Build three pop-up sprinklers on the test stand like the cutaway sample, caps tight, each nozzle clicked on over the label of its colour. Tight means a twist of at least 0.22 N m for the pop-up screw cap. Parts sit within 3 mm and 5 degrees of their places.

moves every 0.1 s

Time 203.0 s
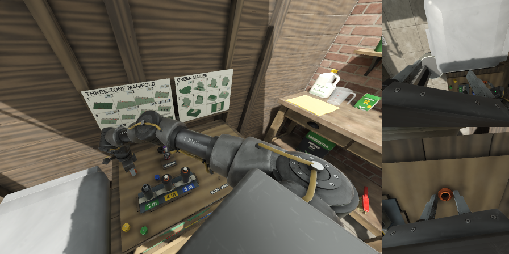C539 R421669351500600500443500582040e474571331 L372592245500600500494500600110e370507185

R500506500
hold
hold
R500499500500500500480
hold
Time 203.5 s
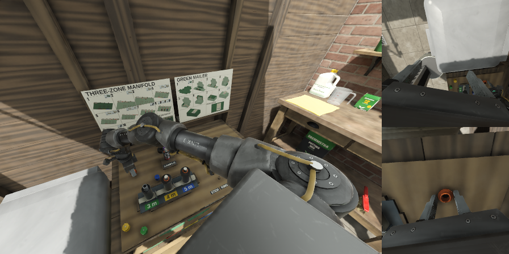C539 R421669351500600501443500582040e474572330 L372592245500600500494500600110e370507185

hold
hold
hold
hold
R500499500500500500495
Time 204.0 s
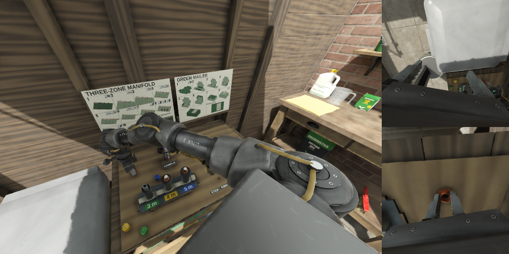C539 R421669351500600501443500582024e474572330 L372592245500600500494500600110e370507185

R500496500
R501491500
R504481497500501500500
R508471493499503500500
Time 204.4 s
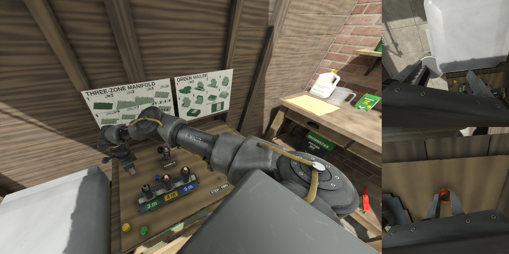C539 R422664350500600501444499583024e475569333 L372592245500600500494500600110e370507185

R514464486499503500500e521472527
R520463480500503500500e524471528
R525464475500503500500e524469525 Le500500499
R527467473499503499500
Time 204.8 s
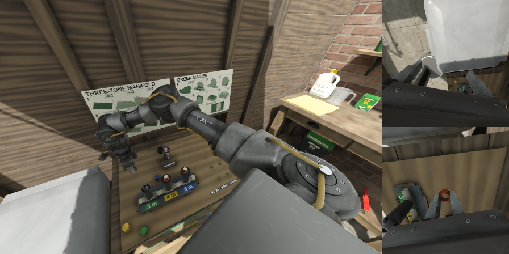C539 R430648341499600501448499585024e485556344 L372592245500600500494500600110e370507185

R528469472499503499500
R528471471499503499500e517474511
R529473470499503499500e514467506
R530474469500503499500e513468504
